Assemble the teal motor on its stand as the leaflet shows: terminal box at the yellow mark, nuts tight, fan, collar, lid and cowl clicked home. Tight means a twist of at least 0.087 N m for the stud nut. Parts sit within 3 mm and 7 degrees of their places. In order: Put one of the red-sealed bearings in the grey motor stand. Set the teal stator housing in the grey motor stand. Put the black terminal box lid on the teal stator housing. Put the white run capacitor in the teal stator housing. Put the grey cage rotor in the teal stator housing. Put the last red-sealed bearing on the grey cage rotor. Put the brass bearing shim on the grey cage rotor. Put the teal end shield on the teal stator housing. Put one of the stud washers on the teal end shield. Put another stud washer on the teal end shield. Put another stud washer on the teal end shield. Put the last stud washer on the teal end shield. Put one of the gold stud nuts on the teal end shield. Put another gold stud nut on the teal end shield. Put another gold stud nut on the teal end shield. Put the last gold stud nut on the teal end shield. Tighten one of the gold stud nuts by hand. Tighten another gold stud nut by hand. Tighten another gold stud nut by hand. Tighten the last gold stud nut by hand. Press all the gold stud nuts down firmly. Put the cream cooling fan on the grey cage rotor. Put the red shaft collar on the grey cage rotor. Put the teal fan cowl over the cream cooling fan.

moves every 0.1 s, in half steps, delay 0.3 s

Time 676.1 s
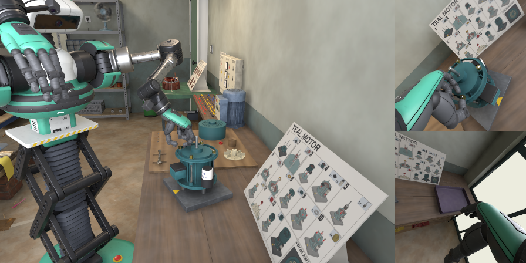C520 R419527390499600501580501440096t515488623i521606624m504606625r487607622l472604602e327517381 L485591464500600500400499506007t519468606i518438608m507456567r490459559l478460553e471519547

L500496500m499500502r500500502
L500484500r500500502
L500468500l501500501
L498462500
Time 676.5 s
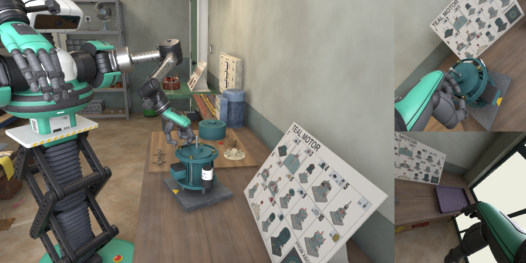C520 R419527390499600501580501440096t515488623i521606624m504606625r487607622l472604602e327517381 L485590464499600500400499506006t518468606i518438608m507457573r490459564l478460558e471519547

L498464500
L500478500
hold
L502498502
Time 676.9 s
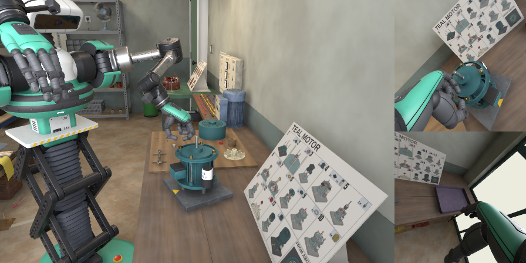C520 R419527390499600501580501440096t515488623i521606624m504606625r487607622l472604602e327517381 L484585464500600500400499506006t518468606i518438608m506457574r490460566l479460559e471517548

hold
Lt499499500i500499500
L498500500t512493502i499493503m500500505r500501501
Lt533479500i498464510m499489532r499500516l500502505
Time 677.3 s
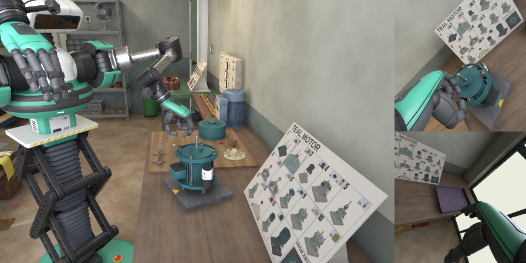C520 R419527390499600501580501440096t515488623i521606624m504606625r487607622l472604602e327517381 L485582464499600500400499506006t518468606i518438608m506457574r490459566l479460559e470516549

Lt545462490i500439503m498446551r496474548l497494529
Lt536450476i506434490m498402530r492422547l487461545
Lt510447467i509456483m500401496r493401518l478424526
Lt493461473i508482488r496423488l482424499
